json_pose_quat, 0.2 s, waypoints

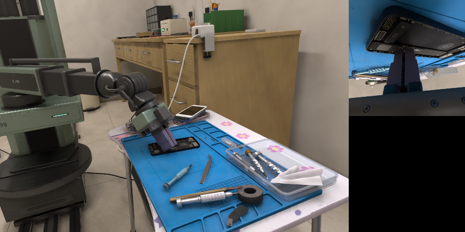R 631 420 27, 46 32 -83, -56 83 0, 1. Camera 1170 236 303, -88 34 -33, 38 92 -7
{"arm": {"position": [0.631, 0.420, 0.027], "rotation": [0.279, -0.281, 0.914, 0.087], "gripper": 0.001}}

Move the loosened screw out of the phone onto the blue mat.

{"arm": {"position": [0.631, 0.420, 0.036], "gripper": 0.003}}
